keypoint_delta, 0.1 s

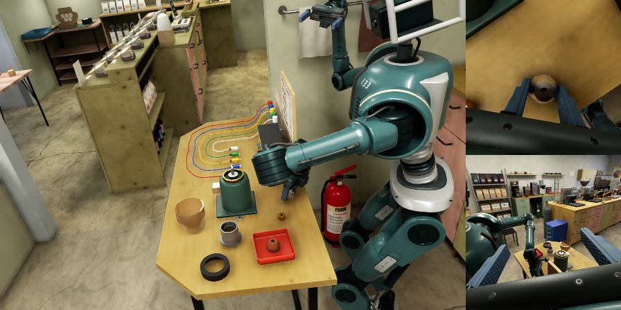R 267 277 1321, -53 7 -85, -84 -21 50, 110. L 103 783 1016, -23 95 22, 70 0 72, 40. Base. Camera 798, -6 51 86, 99 12 0

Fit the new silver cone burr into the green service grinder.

R500500500 L499493500494501493508501507 B500500500
